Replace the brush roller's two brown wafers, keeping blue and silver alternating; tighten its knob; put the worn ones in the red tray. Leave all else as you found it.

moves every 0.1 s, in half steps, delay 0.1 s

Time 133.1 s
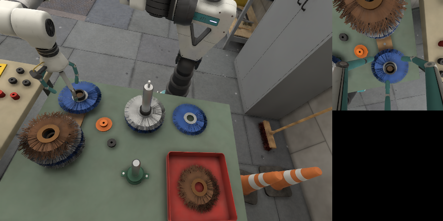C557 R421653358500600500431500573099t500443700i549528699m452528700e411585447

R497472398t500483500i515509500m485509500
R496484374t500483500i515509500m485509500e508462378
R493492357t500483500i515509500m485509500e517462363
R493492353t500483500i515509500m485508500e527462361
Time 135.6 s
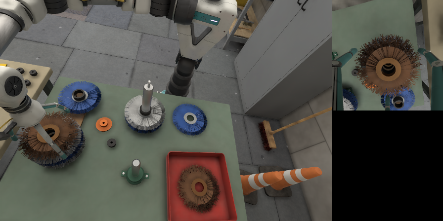C557 R418658311500600500431500573175t500396695i591552695m408553694e418578400

Rt500503501i493496503m506497503
Rt500512504i482490507m517491507
Rt500520505i470483509m527485508
Rt500523506i468482509m531483509
hold
Rm530483509
Rt500521506
R502494502i468482509
R502490502
R502480502
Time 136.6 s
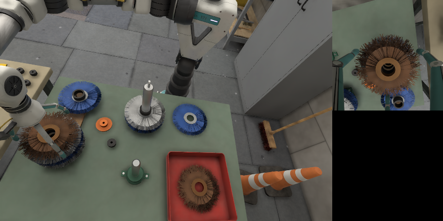C557 R418658311500600500431500573175t500400696i588551696m410552695e418578400

R504468502
R514456499
R526450497
R551452491
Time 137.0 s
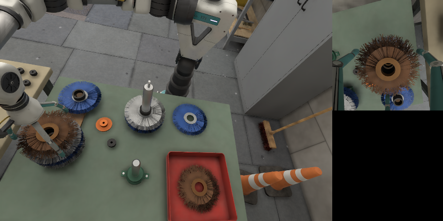C557 R418655311500600500432500573175t500400696i588551696m410552695e418577401

R575458484
R607458477e520478459
R632454471
R648448467
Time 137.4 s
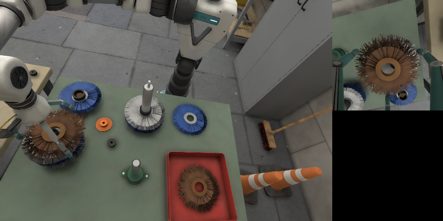C557 R429648308500600500431500573175t500400696i588551696m410552695e419574397

R654448466
R656448466
R654450468
R642460471e551472433
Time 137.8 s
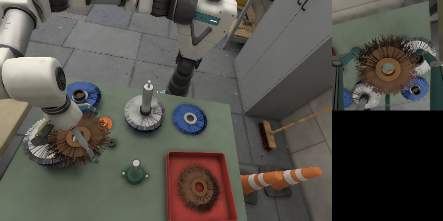C557 R453640302499600500432500573175t500400696i588551696m410552695e426569387

R632470473
R632482471
R642490469
R654494466500498498500
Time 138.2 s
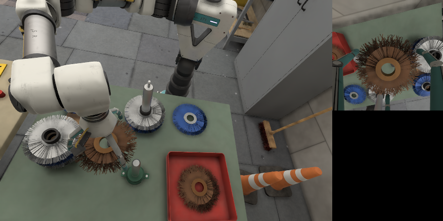C557 R476635297499600500432500573175t500400696i588551696m410552695e435565376

R662496466
R664498464i469481509m530484509e598494421
R666498464
R664504464
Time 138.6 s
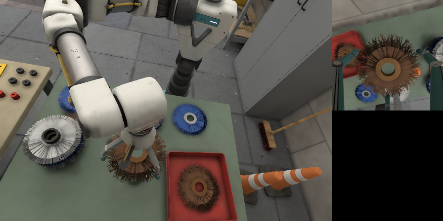C557 R501634291500600500431500572175t500400696i588551696m410552695e449564363

R664512466
R656536466
R646560469
R636586471
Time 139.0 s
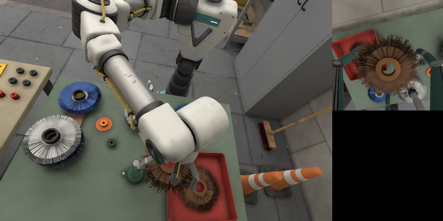C557 R528637284500600501431500572175t500400696i588551696m411552695e469564351

R628600472
R621608474
R619608476
R611602478
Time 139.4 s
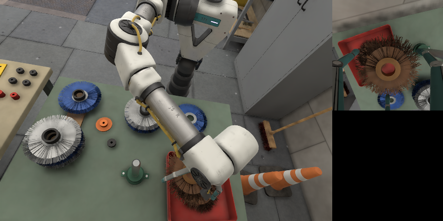C557 R550652279500600501431499572175t500400696i588551696m411552695e488574343

R599592481
R575572486
R549552490
R526528495i467482509
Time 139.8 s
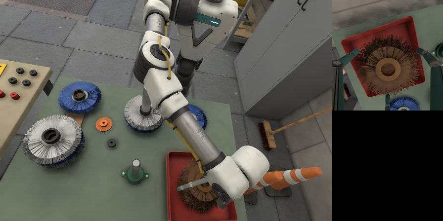C557 R567669275500600501431499572175t500400696i588551696m411552695e506585340

hold
R504502502
hold
hold
